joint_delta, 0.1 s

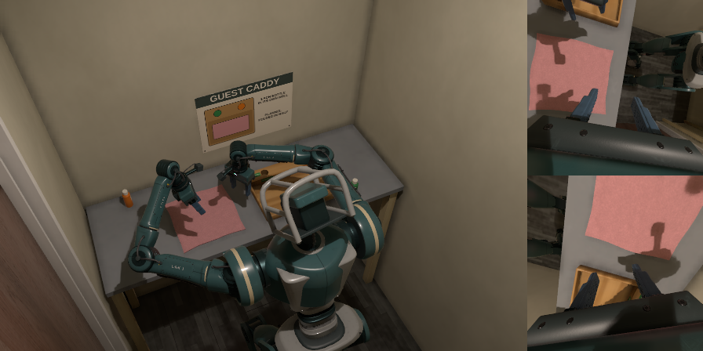R joints 99 2 -87 69 -83 96 -53, 486 50 139, 0 0 -100, 86 51 0, 59. L joints 84 55 -54 99 -65 111 -38, 408 238 220, -15 -36 -92, -99 6 14, 60. Torso joints 308. Base. Camera -704 441 1589, 62 -26 -74, -40 -92 -2

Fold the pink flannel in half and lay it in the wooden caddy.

R498466492441497494569500 L493482465460391501455500 B500500500
